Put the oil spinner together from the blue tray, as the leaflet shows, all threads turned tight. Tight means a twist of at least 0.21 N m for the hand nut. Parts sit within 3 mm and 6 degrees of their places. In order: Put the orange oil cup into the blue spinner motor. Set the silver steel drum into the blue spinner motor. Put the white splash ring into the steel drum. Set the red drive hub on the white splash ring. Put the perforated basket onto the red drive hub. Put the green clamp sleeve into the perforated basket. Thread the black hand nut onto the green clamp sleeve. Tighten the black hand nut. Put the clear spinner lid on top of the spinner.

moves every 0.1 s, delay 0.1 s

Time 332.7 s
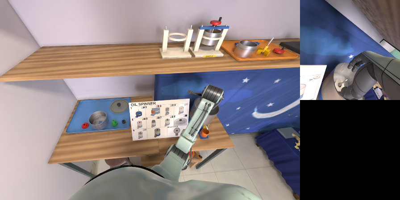C547 R588639375509599510559486580066t519514649i531598650m508599650r486549579e530647292 E470547

R448500483511503491500
R446504486510503490500
R445507489509502491500
R446509492508502492500
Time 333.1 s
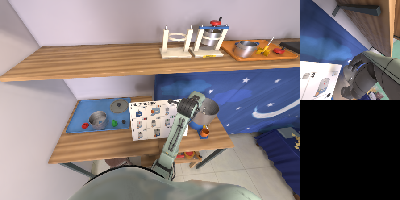C547 R565637368527592528558462572066t519514649i531598650m508598650r486549579e510660278 E470547

R448510494507502492500
R450510494506502493500
R450510494505502494500
R450509494505501495500
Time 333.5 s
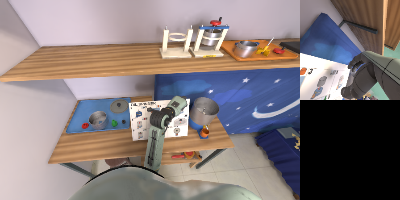C547 R545640366538586536556448565066t519514649i531598650m508598650r486549579e496666260 E470547

R449508494505499497500
R448508493504497498500
R448508492503495499500
R448508491502494500500
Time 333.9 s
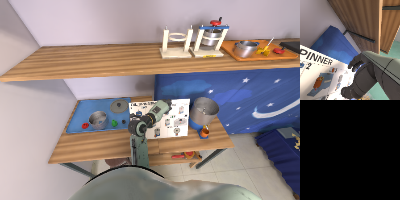C547 R523643363544579542552439560066t519514649i531598650m508598650r486549579e492668248 E470547

R448507491502493501500
R449506492501492502500
R449505492500490503500
R449505492500490504500
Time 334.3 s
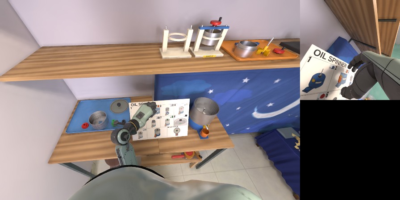C547 R500645359541577550546436561066t519514649i531598650m508598650r486549579e493668243 E470547

R449505491500489504500
R449505491499488505500
R449506493498487505500
R450508496498486505500
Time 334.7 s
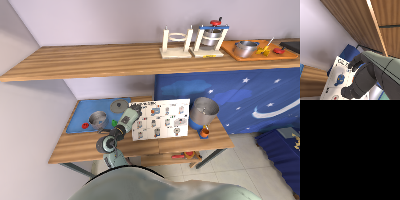C547 R474647355527578557538437568066t519514649i531598650m508598650r486549579e494668242 E470547

R449510499497486506500
R449511503496486506500
R450513506496487505500
R450514508495488505500
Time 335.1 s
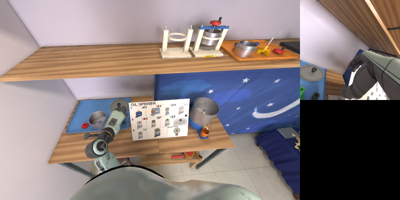C547 R451651355510581558527442577066t519514649i531598650m508598650r486549579e492668245 E470547

R450514510494488505500
R450515510493489504500
R451515511493490503500
R450515511492491502500
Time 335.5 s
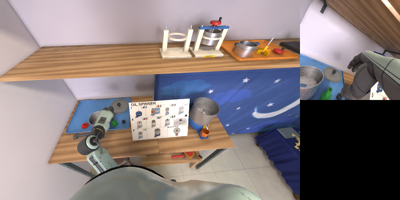C547 R428657358496586551517450585066t519514649i531598650m508598650r486549579e484667251 E470547

R450515511492491501500
R450515512491492500500
R450516512491493500500
R450516512490493499500
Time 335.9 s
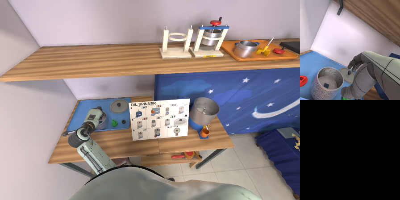C547 R406664362489591540507460592066t519514649i531598650m508598650r486549579e472664261 E470547

R450517512489494498500
R451518512489494497500
R455520512488495496500
R460523511488496495500
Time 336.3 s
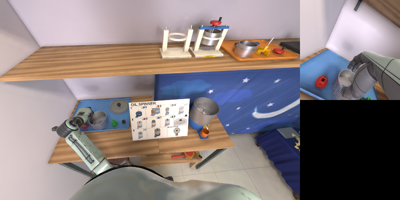C547 R384672367490596525497475597066t519514649i531598650m508598650r486549579e457657273 E470547

R466525510488496495500
R474529508489498496500
R483529507490499496500
R490522505493499497500
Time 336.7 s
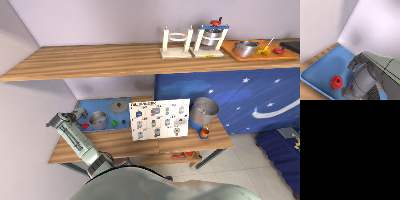C547 R369684370497600507492493599066t519514649i531598650m508598650r486549579e444646283 E470547

R496513503496500499500
R499506501
hold
hold
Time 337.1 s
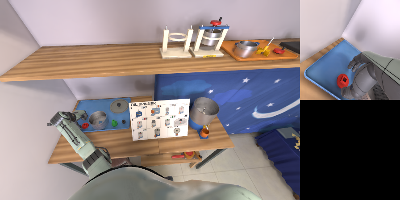C547 R367691371500600500491500600066t519514649i531598650m508598650r486548579e440642287 E470547

hold
hold
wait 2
R501504501t500502500i500498500m500497500
R501509501t500506500i500494500m500494500
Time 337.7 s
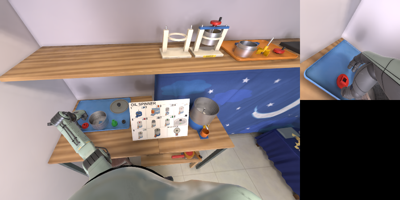C547 R366691371500600500491500600066t519514649i531598650m508598650r486548579e440642287 E470547

R500514501t500509500i500491500m500491500
R500515501500501500500t500511500i500489500m500489500
R500512501t500509500i500495500m500494500
R500507500t500503500i500495500m500496500
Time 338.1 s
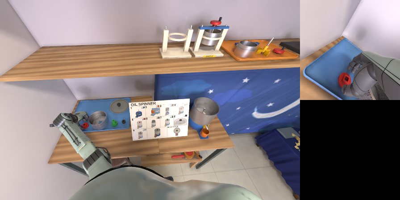C547 R367696371500600500492500600048t519522649i531589650m508589650r486549579e440642287 E470547

R500503500t500499500i500499500
Rt500503499i500496499m500496499
Rt500501500i500499500m500499500
Rt500503500i500499500m500499500
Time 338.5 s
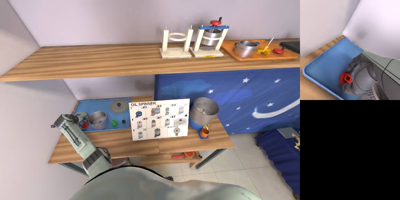C547 R367698371500600500492500600040t519526649i531585650m508585650r486548579e440642287 E470547

Rt500501500m500499500
R500501499t500504500i500496500m500495500
Rt500505500i500495500
R500501500i500495500m500495500
Rt500505500i500495500m500495500
